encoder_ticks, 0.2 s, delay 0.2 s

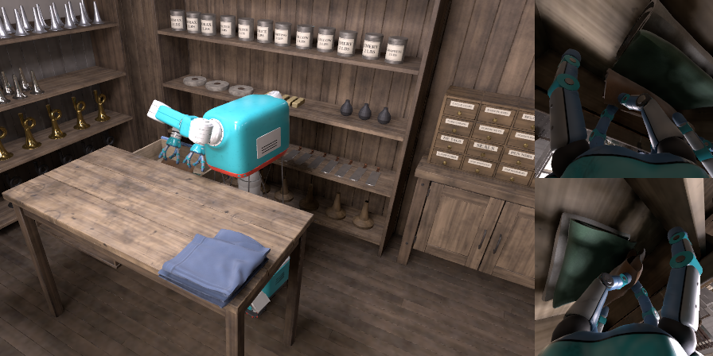R joints 68 18 -78 106 62 -57 13, 302 118 744, -7 55 -83, 6 83 55, 1, tips 0 5 119, 76 0 122, 0 20 122, -77 0 122. L joints 98 18 -110 75 -82 89 -20, 465 145 745, -7 56 -83, -6 -83 -55, 2, tips 0 -2 120, 75 0 122, 0 -18 121, -75 0 122. Torso joints 338. Base. Camera -1118 1395 1774, 50 -70 -50, -80 -60 3
2821,2253,1166,3257,2756,1401,2195,1,0,5,119,76,0,122,0,20,122,-77,0,122,3163,2256,800,2899,1115,3065,1821,2,0,-2,120,75,0,122,0,-18,121,-75,0,122,338,0,0,2048

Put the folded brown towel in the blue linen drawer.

2815,2274,1147,3265,2755,1390,2181,0,0,23,103,76,0,121,0,-12,100,-75,0,122,3142,2230,810,2861,1107,3038,1818,1,0,-21,104,75,0,122,0,12,101,-75,0,122,338,0,0,2048
